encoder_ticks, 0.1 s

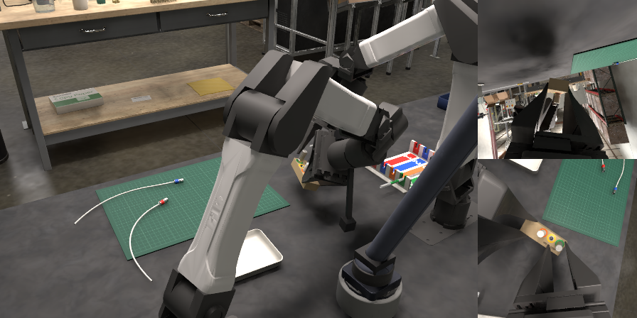R joints 8 1 123 46 55 73, 318 -129 86, 5 58 -81, 87 37 32, 27. L joints 79 29 93 37 143 38, 257 -97 57, 83 -7 -56, 32 88 37, 31. Camera -334 463 581, 73 -46 -51, -54 -84 -1
2142,2065,3450,2573,2676,2879,27,2950,2378,3107,2464,3676,2478,31

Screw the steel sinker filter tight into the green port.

2172,2148,3318,2675,2716,2649,27,2950,2378,3107,2464,3676,2478,21
